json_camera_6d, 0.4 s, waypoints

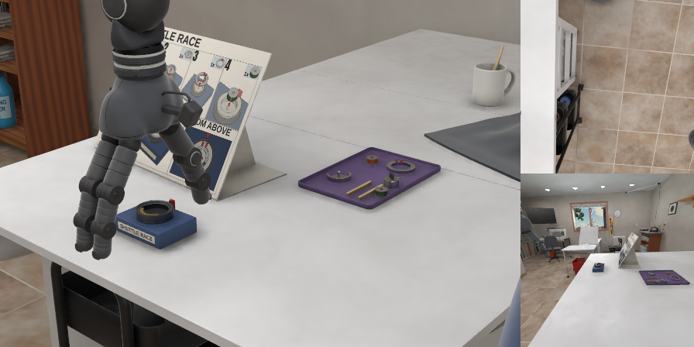R -136 48 1065, 1 93 38, -64 30 -71, 152, tips 0 -92 177, 15 90 178, -15 90 178. Base. Camera 685, -1 -92 -38
{"arm": {"position": [-0.136, 0.048, 1.065], "rotation": [0.768, 0.232, -0.597, -0.640, 0.298, -0.708], "gripper": 0.152, "thumb": [0.000, -0.092, 0.177], "index": [0.015, 0.090, 0.178], "middle": [-0.015, 0.090, 0.178]}, "base": [0.000, 0.000, 0.000]}

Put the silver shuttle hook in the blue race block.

{"arm": {"position": [-0.129, 0.046, 1.077], "rotation": [0.763, 0.234, -0.603, -0.647, 0.295, -0.703], "gripper": 0.145, "thumb": [0.000, -0.082, 0.177], "index": [0.015, 0.081, 0.178], "middle": [-0.015, 0.081, 0.178]}, "base": [0.000, 0.000, -0.001]}
